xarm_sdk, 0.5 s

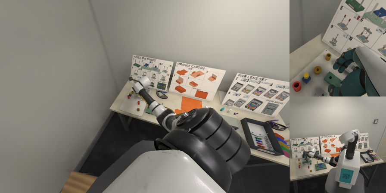R 563 -413 112, 23 24 -94, 70 -71 0, 34, tips 15 22 124, 24 72 125, 6 71 125, -10 40 66, -21 39 59. Base. Head -41 51. Camera 47 -54 763, 47 -42 -78, -66 -75 0
arm.set_servo_cartesian([562.7, -412.6, 112.0, -179.8, -19.4, 44.7])
arm.set_gripper_position(305)
arm.move_thumb(14.9, 22.1, 124.1)
arm.move_index(23.7, 71.6, 125.4)
arm.move_middle(6.0, 71.5, 125.2)
arm.move_ring(-9.7, 40.1, 65.7)
arm.move_little(-21.1, 39.4, 59.4)
base.move(0.0, 0.0, 0.0)
head.move(-41.4, 50.9)

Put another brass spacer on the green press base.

arm.set_servo_cartesian([564.3, -412.5, 110.8, -179.6, -19.4, 44.6])
arm.set_gripper_position(304)
arm.move_thumb(15.2, 22.7, 124.1)
arm.move_index(23.7, 71.1, 125.3)
arm.move_middle(6.0, 71.5, 125.1)
arm.move_ring(-9.8, 39.9, 65.2)
arm.move_little(-21.5, 39.7, 59.1)
base.move(46.1, -83.9, 0.4)
